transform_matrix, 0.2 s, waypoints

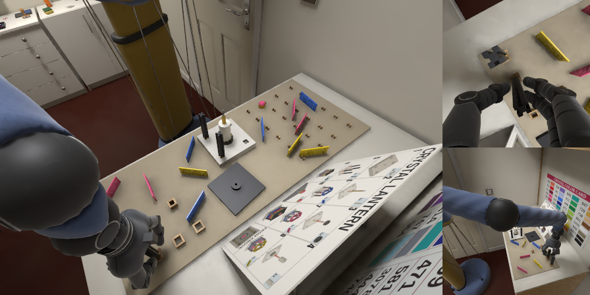R 730 -714 954, -7 3 -100, -66 75 7, 23, tips 0 -23 176, 15 22 177, -15 22 178. Base. Camera 952 -676 1472, -41 45 -79, 80 60 -7
matrix: -0.746 -0.663 -0.069 0.730 -0.666 0.746 0.029 -0.714 0.032 0.068 -0.997 0.954; gripper: 0.023; thumb: 0.000 -0.023 0.176; index: 0.015 0.022 0.177; middle: -0.015 0.022 0.178
base: 0.000 0.000 0.000

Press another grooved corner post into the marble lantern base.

matrix: -0.752 -0.657 -0.064 0.733 -0.659 0.751 0.032 -0.714 0.027 0.066 -0.997 0.944; gripper: 0.020; index: 0.015 0.022 0.178
